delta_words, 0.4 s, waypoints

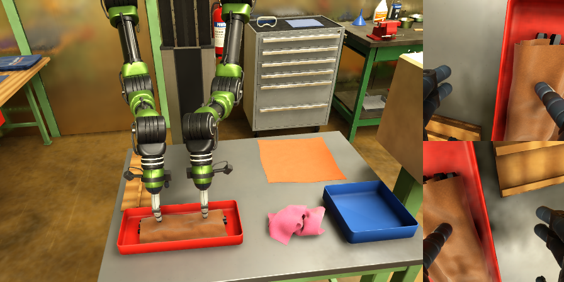R -176 648 691, 0 97 23, 0 -23 97, 100, tips 0 -59 146, 12 58 147, -12 57 147. L -49 648 701, -2 97 23, 7 23 -97, 100, tips 0 59 146, 12 -58 147, -12 -58 147. Base. Camera 1560, -2 54 84, 100 4 0

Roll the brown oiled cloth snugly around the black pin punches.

R left 2 away 16 tipaway 0 open 1t500500500i500500500m500500500 L left 2 away 17 tipaway 0 open 1t500500499i500500500m500500500 B500500500
